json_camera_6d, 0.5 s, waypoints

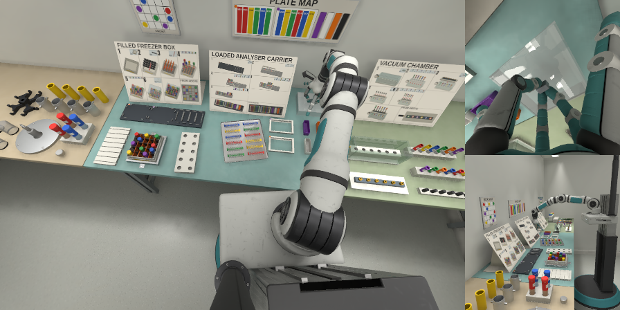R 438 -299 1050, 0 45 89, 99 11 -6, 11, tips 0 -16 147, 112 -36 130, 8 10 147, -7 10 148, -110 -35 132. Base. Camera 856, 0 -45 -89
{"arm": {"position": [0.438, -0.299, 1.050], "rotation": [0.121, -0.886, 0.448, 0.993, 0.108, -0.055], "gripper": 0.011, "thumb": [0.000, -0.016, 0.147], "index": [0.112, -0.036, 0.130], "middle": [0.008, 0.010, 0.147], "ring": [-0.007, 0.010, 0.148], "little": [-0.110, -0.035, 0.132]}, "base": [0.000, 0.000, 0.000]}

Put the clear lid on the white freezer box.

{"arm": {"position": [0.438, -0.308, 1.023], "rotation": [0.121, -0.886, 0.448, 0.993, 0.108, -0.055], "gripper": 0.000, "thumb": [0.000, -0.008, 0.143], "index": [0.101, -0.033, 0.139], "middle": [0.003, 0.005, 0.144], "ring": [-0.004, 0.005, 0.144], "little": [-0.102, -0.033, 0.138]}, "base": [0.000, 0.000, 0.000]}
